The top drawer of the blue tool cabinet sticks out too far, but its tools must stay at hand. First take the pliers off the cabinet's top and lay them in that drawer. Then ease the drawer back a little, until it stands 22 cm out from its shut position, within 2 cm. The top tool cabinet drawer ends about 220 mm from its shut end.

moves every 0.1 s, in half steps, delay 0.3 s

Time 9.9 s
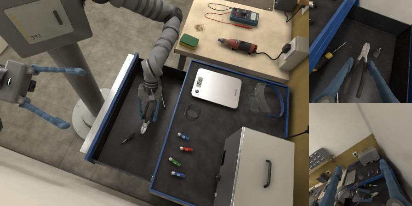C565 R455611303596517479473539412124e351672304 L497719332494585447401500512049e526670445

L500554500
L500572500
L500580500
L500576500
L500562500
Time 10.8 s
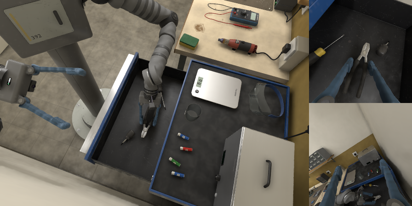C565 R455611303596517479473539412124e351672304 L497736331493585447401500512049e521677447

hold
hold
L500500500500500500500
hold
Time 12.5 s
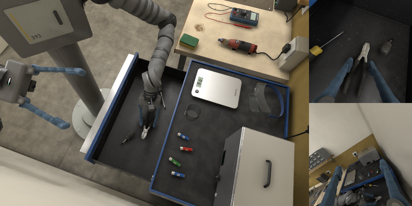C565 R455611303596517479473539412124e351672304 L497740331494585447401500512058e520679447

R502510506498498501500e490500499 L500492500
R504526517498494504485e475500495 L500478500
R508552533494488509500e465510502 L500448500
R512578550492482513474e466524511 L501416502501500502505
R515600565488476515500 L503390501
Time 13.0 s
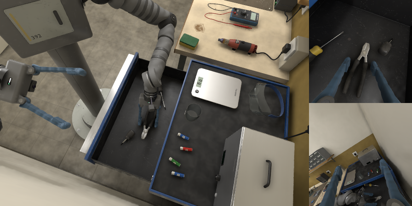C565 R455612303596518479474539412124e351672304 L498740331494585447401500512068e520678447

R516612574486474519488 L505376504500500500511
R514616578485472520500 L511370505500500500500
R511616581485470520488 L519368507500500500519
R510616583486470522500 L526368509
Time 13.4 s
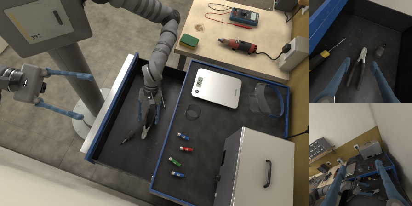C565 R457625312596524488481532407092e346675306 L498725331494585447401500512068e524673446

R507616582486470522488 L534370511501502502509
R504614584486470522500 L538374513
R500612587486468522487 L539380512500500500504
R495610590484466523500e497512509 L534396511500500500500
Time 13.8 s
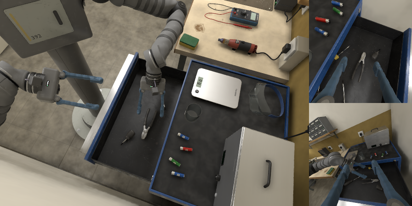C565 R459645326594535502494522403069e341681310 L501702333494585447401500511092e530662445

R490610593483466526487 L527420511
R484606595483466526500 L519450507
R479600598482466524488 L509476503
R472594598481464525500
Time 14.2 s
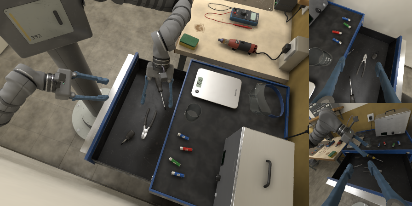C565 R459665341587547515510513401044e338684312 L508682335494585447401500512100e534651446

R464588601482462527488
R458582603482462527500
R454580603482462527493
R456584600482464527500
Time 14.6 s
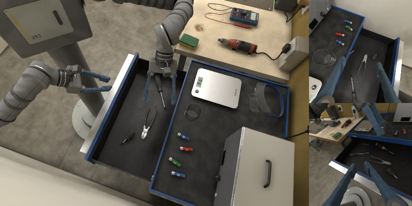C565 R456682358575561525529504404020e340684312 L509678335494585448401500512100e535648446

R462594591483466526495
R474606573486472522500e537516519
R487616552490478517500
R497606531
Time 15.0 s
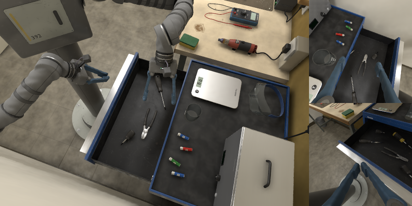C565 R448697375558575532549500413000e347681310 L509678335494585447401500512100e535648446

R505586514496492505500
R505556504
R504528499
hold
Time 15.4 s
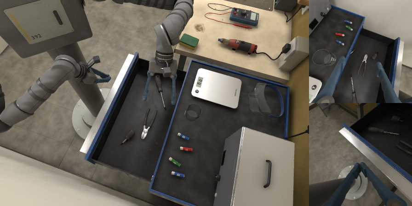C565 R446715384547582534559500419000e351685314 L509678335494585447401500512100e535648446

hold
hold
R506500498
R509500496
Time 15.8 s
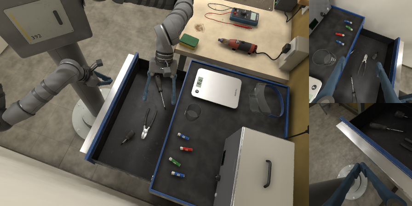C565 R447720384546582534560500420000e350687316 L509678335494585447401500512100e535648446

R517500493
R523500492
R529498490
R535500488
R538500489
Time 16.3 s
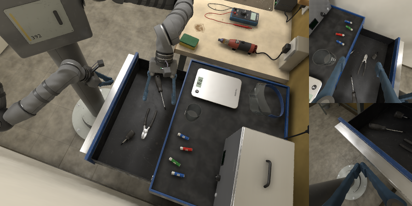C565 R449721384546582534560500420000e351687316 L509678335494585447401500512100e535648446

R545500484
R545500484
R545500484
R545500484
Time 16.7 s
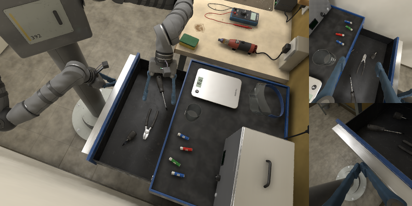C565 R454720382545582534560500420000e355686316 L509678335494585447401500512100e535648446

R545500484
R545500484
R543500485
R540500485
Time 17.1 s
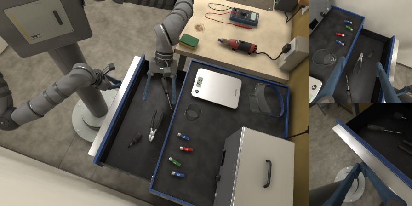C565 R461720379545582534560500420000e360685317 L509678335494585447401500512100e535648446

R535500488
R528498491
R522498493
hold
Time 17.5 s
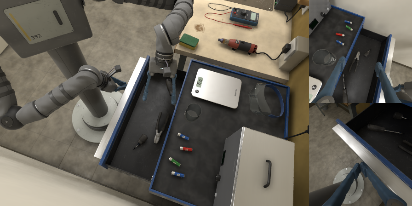C565 R468721377545582534560500420000e365684317 L509678335494585447401500512100e535648446

hold
hold
hold
R491492501
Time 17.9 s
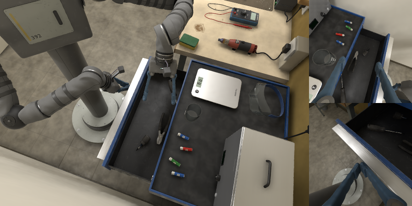C565 R471721376545582534560501420000e368683318 L509678335494585447401500512100e535648446

R476482507499502498521
R449466517
R429454524500500500540e463496481
R420444528500500500540
R419440526500500500540
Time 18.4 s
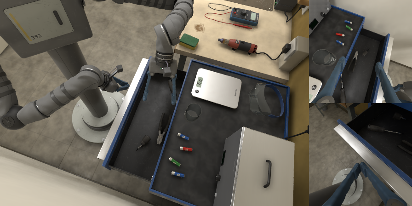C565 R469719377546582534559500419000e367683317 L509678335494585447401500512100e535648446

R432448524501500502540
R449462517501498502528
R471480510
R486492505
